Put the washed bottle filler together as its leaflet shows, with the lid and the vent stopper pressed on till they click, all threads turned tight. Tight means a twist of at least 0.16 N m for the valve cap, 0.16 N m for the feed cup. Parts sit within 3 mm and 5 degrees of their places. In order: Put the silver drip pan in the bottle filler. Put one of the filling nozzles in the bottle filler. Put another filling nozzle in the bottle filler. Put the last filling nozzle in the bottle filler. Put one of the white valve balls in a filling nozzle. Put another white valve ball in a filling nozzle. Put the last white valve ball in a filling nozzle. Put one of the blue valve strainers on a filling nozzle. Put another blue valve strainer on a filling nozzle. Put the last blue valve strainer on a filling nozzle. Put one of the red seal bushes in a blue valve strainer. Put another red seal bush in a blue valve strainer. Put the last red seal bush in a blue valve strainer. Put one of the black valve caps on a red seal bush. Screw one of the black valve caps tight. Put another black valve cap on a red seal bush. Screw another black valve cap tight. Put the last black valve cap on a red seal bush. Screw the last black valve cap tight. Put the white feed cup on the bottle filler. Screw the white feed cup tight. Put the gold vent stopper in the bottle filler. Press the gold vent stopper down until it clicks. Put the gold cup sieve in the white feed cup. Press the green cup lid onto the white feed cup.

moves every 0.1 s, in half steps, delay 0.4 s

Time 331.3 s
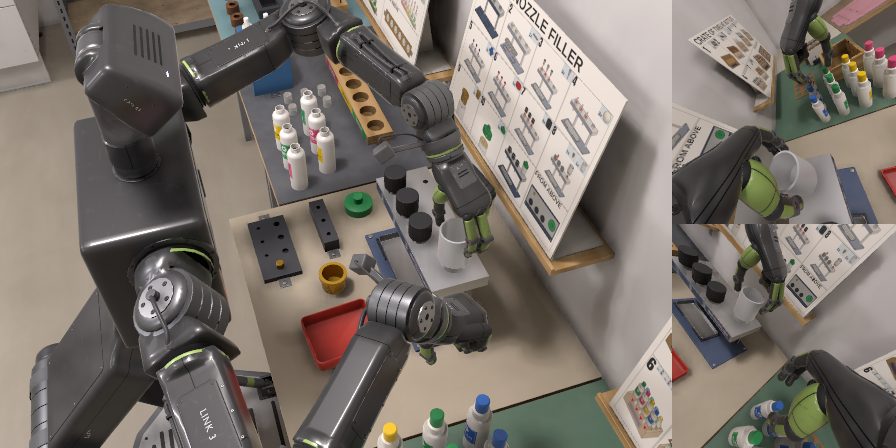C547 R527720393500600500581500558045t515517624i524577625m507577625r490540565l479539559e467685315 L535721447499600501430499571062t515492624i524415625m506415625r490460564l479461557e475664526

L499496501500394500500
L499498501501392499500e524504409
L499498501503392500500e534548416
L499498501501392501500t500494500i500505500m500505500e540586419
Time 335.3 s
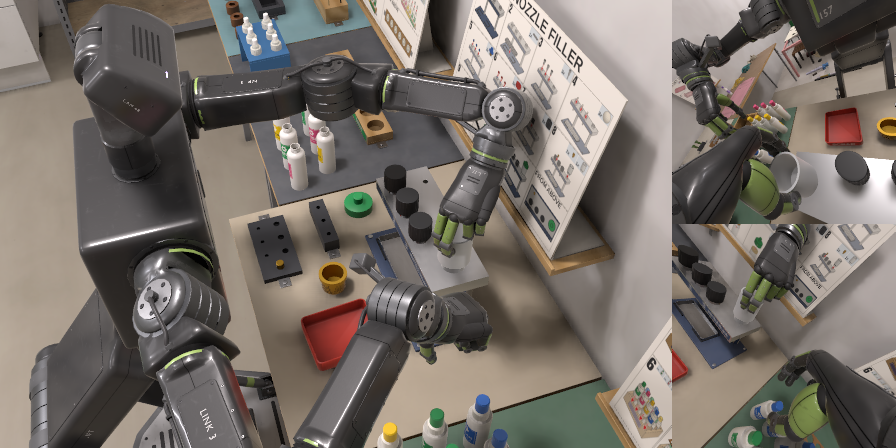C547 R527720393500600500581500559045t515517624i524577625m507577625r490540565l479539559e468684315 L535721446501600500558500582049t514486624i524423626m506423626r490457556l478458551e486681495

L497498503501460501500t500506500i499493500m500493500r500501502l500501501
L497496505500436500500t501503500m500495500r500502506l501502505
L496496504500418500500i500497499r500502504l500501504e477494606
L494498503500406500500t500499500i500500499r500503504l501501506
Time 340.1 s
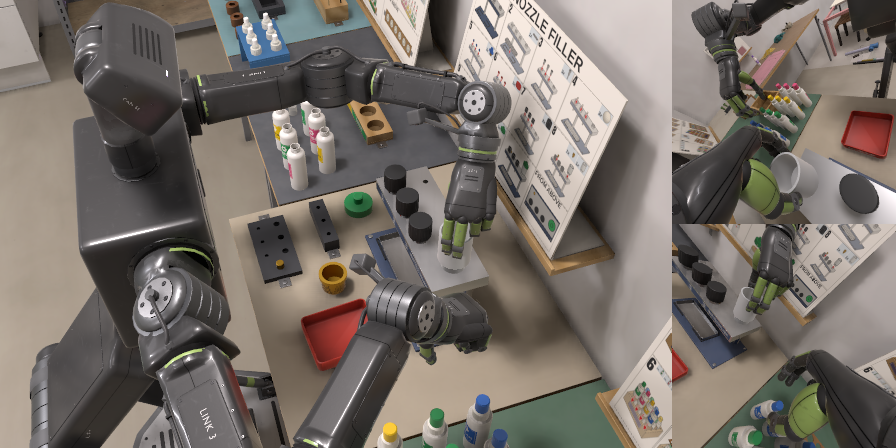C547 R527720393500600500581500558045t515517624i524577625m507577625r490540565l479539559e468685315 L535721446501600500539499592049t515488625i524424625m507424626r490457555l478458551e485684502

L498498504501500501500
hold
hold
L498498504500500500500t499490499i500506499m500506498
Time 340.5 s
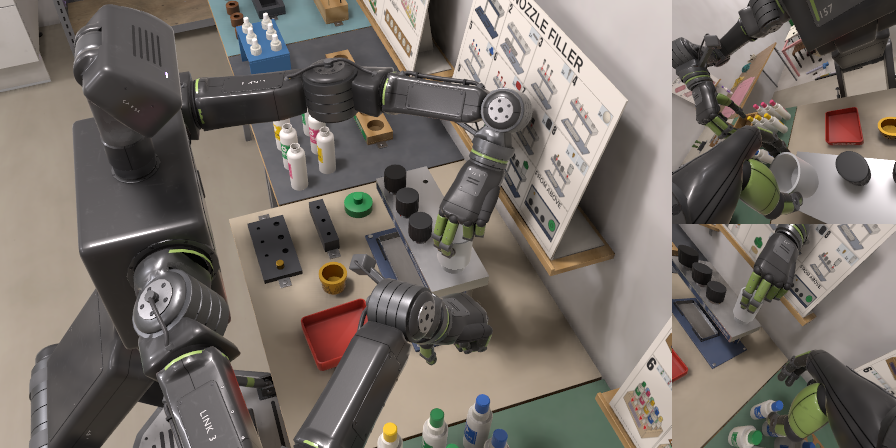C547 R527720393500600500581500558045t515517624i524577625m507577625r490540565l479539559e468684315 L535721446501600500557499582049t516488625i524423625m507424626r490457555l478458551e486682496

L498498504500502500500t500499500i500501500m500501500
Lt500502500i500498500m500498500
L497498503501496501500t500504500i499497500m500497500
L498498504501480501500t499507500i499493500m500491500r500501502l500501501
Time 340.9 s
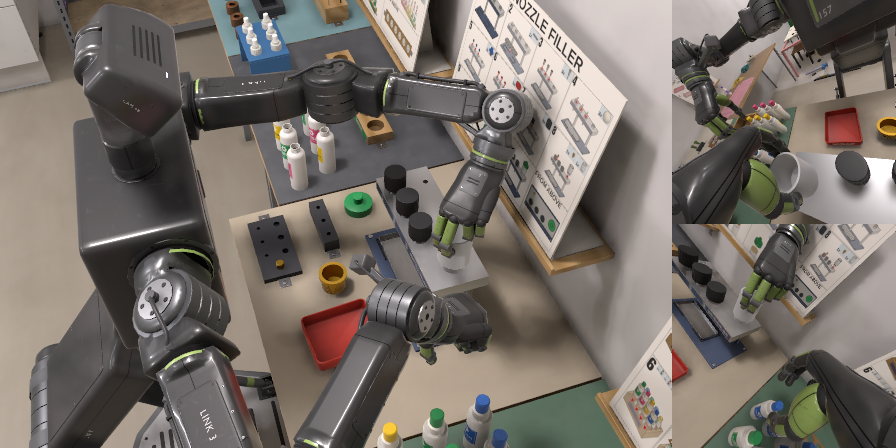C547 R527720393500600500581500558045t515517624i524577625m507577625r490540565l479539559e468684315 L535721446501600500558499581049t515488625i524423625m507424626r490457555l478458551e486682495

L498498504500460500500t500504500i499493500m500492499r500502504l501502503e493502568
L497498505500436500500t500501500i500496500m499495499r500503505l501502506
L496496504500416500500t500498500m499500500r500501506l500500504
L494496500499404501500m500501500r500501503l500500502e470490602
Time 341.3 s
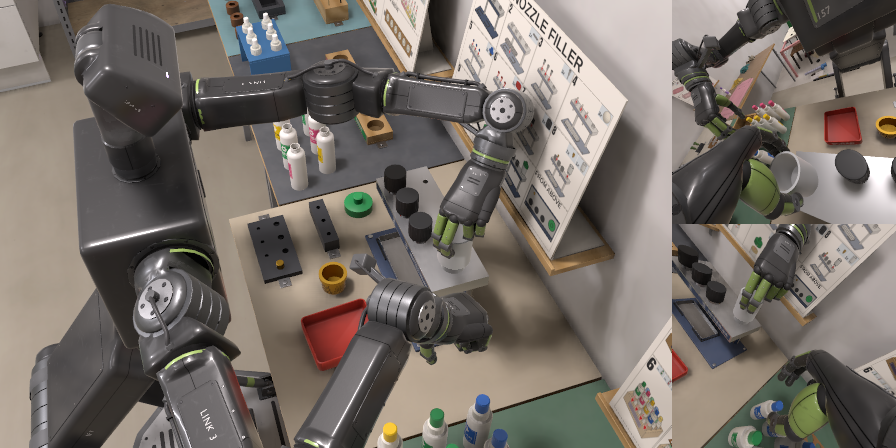C547 R527720393500600500581500558045t515517624i524577625m507577625r490540565l479539559e468684315 L535721446501600501557499582056t516490625i524420625m507420626r490457556l478458551e486683497

L494496500497400500500m500501500r500500502l500500502e468460582
L496496498497402500500r500500502
L496496498499412501500r500500502e473434532
L496496498500418500500r500500502l500500501
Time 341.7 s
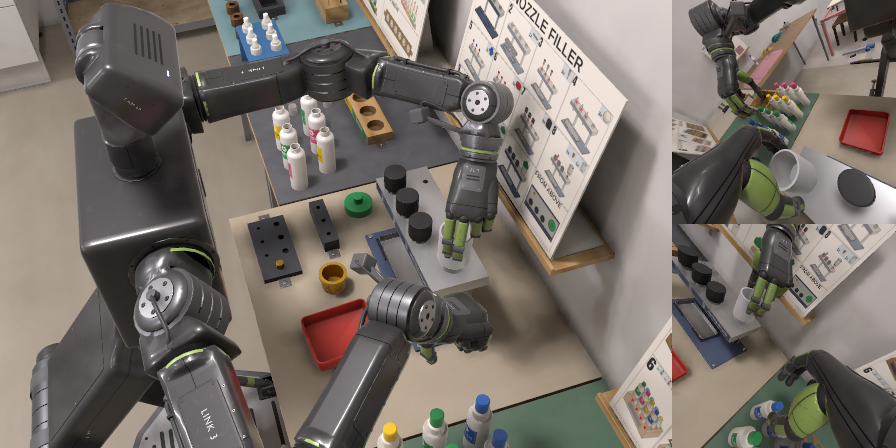C547 R527720393500600500581500558045t515517624i524577625m507577625r490540565l479539559e467684315 L536721447500600502509498600064t515493625i524414625m506414625r490459562l478460556e482682518

L499498501500420500500r500500502
L497498503500420500500e485422471
L496498501500418500500l501501501
L497498500500412500500e504468453
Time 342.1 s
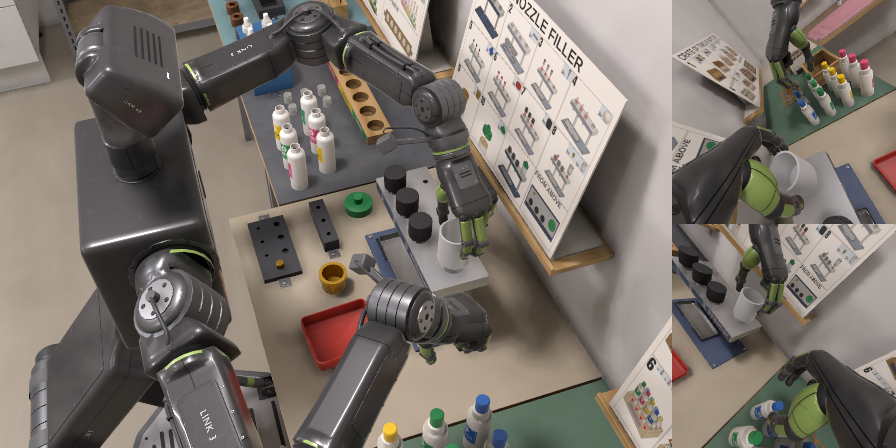C547 R527720393500600500581500558045t515517624i524577625m507577625r490540565l479539559e467684315 L535721447499600501444499583063t515492625i524414625m506414625r490460564l478460558e476668527

L497498500500408500500
L499498501500400500500
L500496500500394500500e523502415
L500496500501392501500e537546421
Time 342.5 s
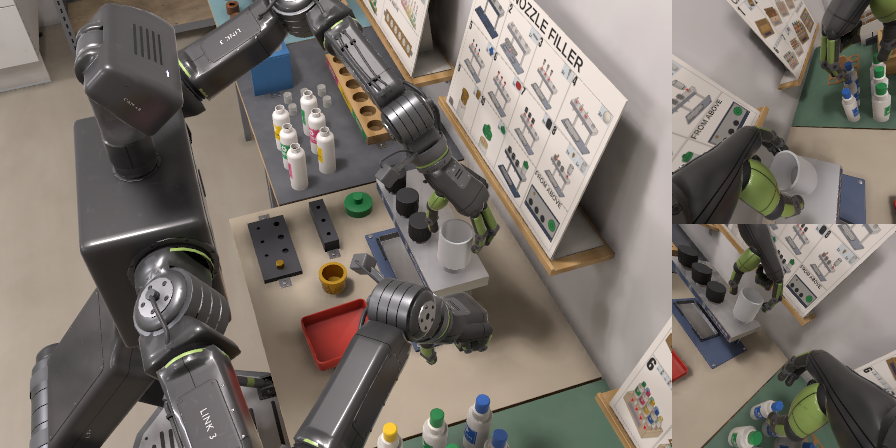C547 R527720393500600500581500558045t515517624i524577625m507577625r490540565l479539559e467684315 L535721447499600501407499536063t515492625i524414625m506414625r490460566l479461559e474655519

L499498501501390501500t500496500i500505500m500505500e544582423
L496500504501390501500e537590419
L494502505501396501500t500496500i500505500m500505500
L494502505501432501500t500501500i500505500m500505500
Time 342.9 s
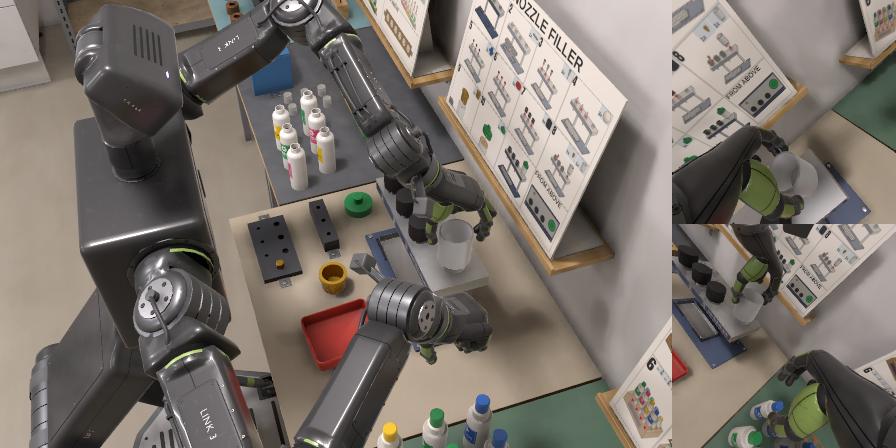C547 R527720393500600500581500558045t515517624i524577625m507577625r490540565l479539559e468684315 L536721447500600499407500464063t515492625i524414625m506414625r490460566l479461560e479657504

L494500503501472501500i500505500m500505500
L494500503500494503500i500505500m500505500
Li500505500m500501500
Lt500494500i500502500m500502500r500500499
